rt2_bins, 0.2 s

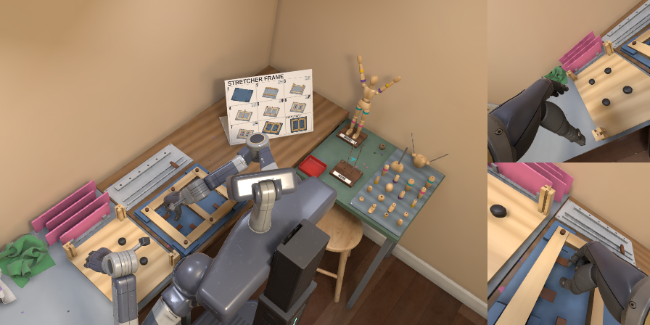R 447 -43 17, -9 15 -98, 100 -2 -9, 13, tips 15 27 125, 15 68 126, 7 43 74, -10 40 66, -22 39 60. L 347 320 203, 0 0 -100, -100 0 0, 96, tips 15 12 123, 21 -106 124, 4 -106 125, -13 -107 122, -28 -104 102. Base. Camera -336 659 1571, 37 -54 -76, -76 -64 9

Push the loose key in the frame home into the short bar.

0 128 124 128 128 128 128 223 128 128 128 128 128 128 128 128 128 128 128 128 128 128 128 128 128 128 128 128 128 0 128 128 128 128 128 128 128 128 128 128 128 128 128 128 128 128 128 128
